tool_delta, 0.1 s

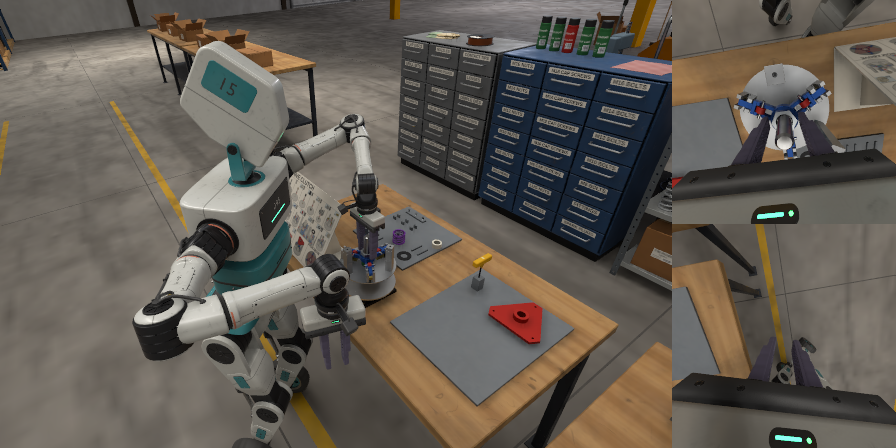R -35 761 577, 0 100 0, -96 0 -27, 30. L 68 833 1069, 1 100 0, -54 0 84, 54. Base. Camera 1789, -3 56 83, 100 5 0

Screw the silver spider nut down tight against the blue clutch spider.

R500500500 L500500500500501443500 B500500500
